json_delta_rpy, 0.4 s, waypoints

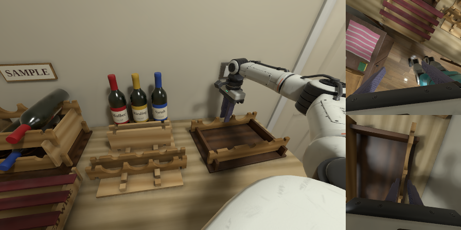R 401 -666 84, 2 -1 -100, 88 -48 3, 28. L 320 300 359, 0 0 -100, 0 -100 0, 128. Base. Head -43 34. Camera 135 -60 514, 61 -56 -56, -68 -73 0

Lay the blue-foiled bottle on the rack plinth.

{"right": {"position": {"x": 18.1, "y": 54.8, "z": 39.0}, "rotation": {"roll": -7.9, "pitch": -5.9, "yaw": 14.3}, "grip": 0.53}, "left": {"position": {"x": -0.1, "y": 0.0, "z": -0.1}}, "base": {"forward": -0.1, "left": 0.0, "turn_left": 0.0}}
